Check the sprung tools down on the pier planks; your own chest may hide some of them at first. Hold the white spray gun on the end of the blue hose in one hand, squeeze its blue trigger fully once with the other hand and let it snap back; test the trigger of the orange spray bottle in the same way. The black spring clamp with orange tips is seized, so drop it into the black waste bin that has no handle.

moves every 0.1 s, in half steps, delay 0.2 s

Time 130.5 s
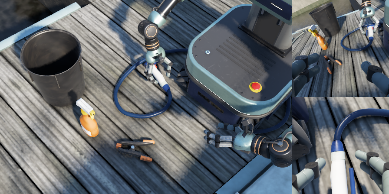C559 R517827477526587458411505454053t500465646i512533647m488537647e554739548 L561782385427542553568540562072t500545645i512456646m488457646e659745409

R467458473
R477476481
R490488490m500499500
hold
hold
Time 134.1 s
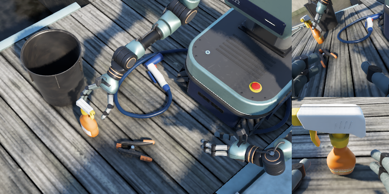C559 R450815426445563445429500570104t500439645i512560647m488560646e539766512 L561804385427542553568540562072t500545645i512456646m488457646e659764409

R500540500e500542500 L500540500e500542500
R500532500e500542500 L500534500e502540498
R500520500e500536502 L500520500e504534498
hold
hold
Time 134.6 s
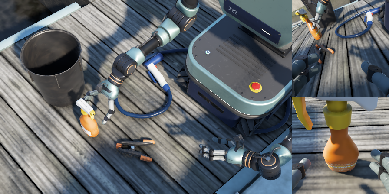C559 R450823426445563445429500570104t500439645i512560647m488560646e539777512 L561812385427542553568540562072t500545645i512456646m488457646e659775409

hold
hold
hold
R484512484500498500500t500504500i500496500m500496500
R467528471500496500500t500507501i500496501m500495501
R469536473t500504500i500497500m500497500
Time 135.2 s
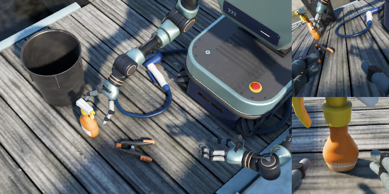C559 R449823426446563445429500570104t500439645i512560647m488560646e538777511 L561812385427542553568540562072t500545645i512456646m488457646e659775409

R481536483t500504501i500497501m500496501
R492524490t500511501i500491501m500491501
Rt500499500i500499500m500498500
Rt500507500i500493500m500493500
Rt500497499i500500499m500499499
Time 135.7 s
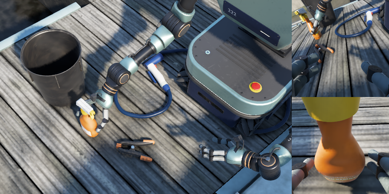C559 R444832421446563444428500569085t500450646i512552648m488551648e533775504 L561812385427542553568540562072t500545645i512456646m488457646e659775409

Rt500501499i500498499m500497499
Rt500501499i500497499m500496499
Rt500504500i500496500m500495500
Rt500504500i500495500m500495500
Rt500504500i500495500m500499500
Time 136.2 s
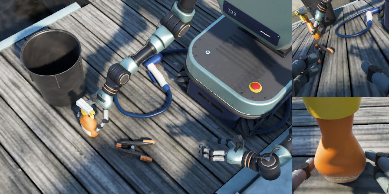C559 R444832421446563444428500569080t500450645i512548647m488546646e533775504 L561812385427542553568540562072t500545645i512456646m488457646e659775409

Rt500498500i500495500
Rt500499500i500500499
Rt500507500i500495500m500493500
Rt500516499i500489499m500487499
Rt500522498i500484499m500483499
Rt500520498
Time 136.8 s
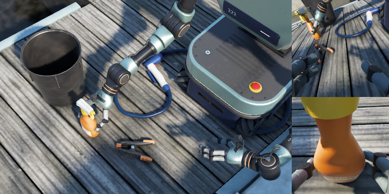C559 R444832421446563444428500569074t500453645i512544646m488544646e533775504 L561812385427542553568540562072t500545645i512456646m488457646e659775409

Rt500522497i500482498m500482498
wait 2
R500472500 L492500492488508508500t500506500i500494500m500493500
R502446498502496500500 L479500483475516519500
R508424488506484500500 L469496473463524529500
R523426481514470498500 L463494469457528533500m500498500
R537446471518454497500 L459492467453530535500
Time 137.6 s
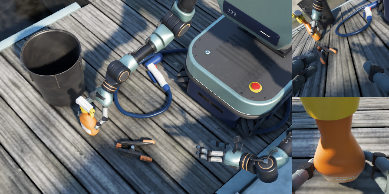C559 R445823420450565443424499566073t500453645i512544646m488544646e533775505 L557812381427542554568557547082t500550645i512451647m488451646e654776406

R549470463518442497500 L457490469453532537500
R559486456512436498500 L457488471453532539500
R563490452508436498500 L457486475453532539500
R570494444504436496500 L455482475453534539500
R574498440500442494500 L457480477455532539500
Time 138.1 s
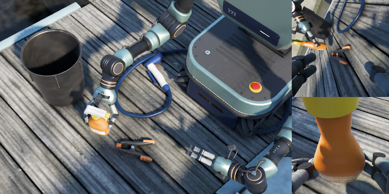C559 R461817408486575435401494514073t500453645i512544646m488544646e528773500 L545810373429541558545589492083t500551645i512450646m488450646e640775398

R580502436496446492500 L457476479455534541500
R578502438494452492500 L459474483457534539500
R580496440492454492500 L458470485457534541500
R580490442490454492500 L458470487457534543500
R580486446488456492500 L460466489457534543500
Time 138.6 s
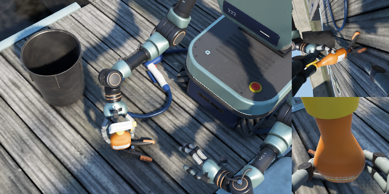C559 R481818393520572434404500472073t500453645i512544646m488544646e527769486 L534804368433539563506587452083t500551645i512450646m488450646e625770391

R579482450486458492500 L460464491459534543500
R565480462488468494500 L460464493461534543500
R545482475490478496500 L462462495461534545500
R524488487494488498500 L462458499461536545500
R506494496 L466456499461536545500
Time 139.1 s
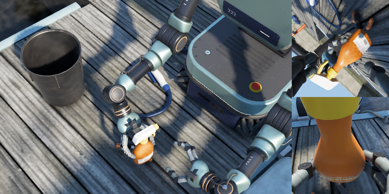C559 R500814381545563437419500442073t500453645i512544646m488544646e528765475 L524795366439538569457557430083t500551645i512450646m488450646e612762385

L466456501465534545500
R500494500500500500500 L470458503467532543500
R500494502 L476464503473526535500
L486476504483518525500
L494486502492510512500
